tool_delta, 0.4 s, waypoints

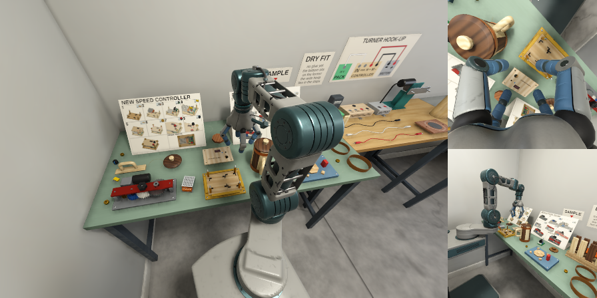R 67 484 519, 0 100 0, -100 0 -8, 77, tips 0 -48 157, 48 0 157, 0 48 157, -48 0 157. Base. Camera 699, 0 71 70, 100 0 0

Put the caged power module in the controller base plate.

R508641555499500516501t500499500i501500500m500501500r499500500
